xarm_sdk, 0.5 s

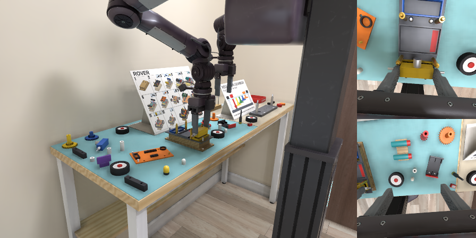R 300 -222 179, -1 1 -100, 0 -100 -1, 93. L 264 -2 75, 0 0 -100, -1 -100 0, 63. Base. Camera -202 695 364, 61 -74 -29, -77 -64 1
right.set_servo_cartesian([299.7, -222.2, 179.5, -179.6, 0.3, 0.1])
right.set_gripper_position(721)
left.set_servo_cartesian([264.3, -1.5, 75.5, -179.9, 0.1, -0.3])
left.set_gripper_position(486)
base.move(0.0, 0.0, 0.0)

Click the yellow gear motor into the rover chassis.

right.set_servo_cartesian([299.5, -222.4, 179.5, -179.7, 0.3, 0.1])
left.set_servo_cartesian([263.9, -2.1, 63.4, -179.9, 0.0, -0.4])
left.set_gripper_position(402)
base.move(0.0, 0.1, 0.0)
